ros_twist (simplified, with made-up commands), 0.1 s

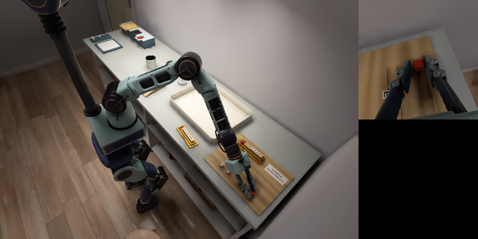R 379 -594 845, 6 -72 -70, -100 -8 0, 30. Base. Camera -96 -673 1714, 38 54 -75, 83 -55 3

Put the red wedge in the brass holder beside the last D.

twist: {linear: {x: 0.000, y: 0.000, z: 0.000}, angular: {x: 0.00, y: 0.00, z: 0.00}}
gripper: {position: 0.000}
cmd_vel: {linear: {x: 0.000, y: 0.000}, angular: {z: 0.00}}
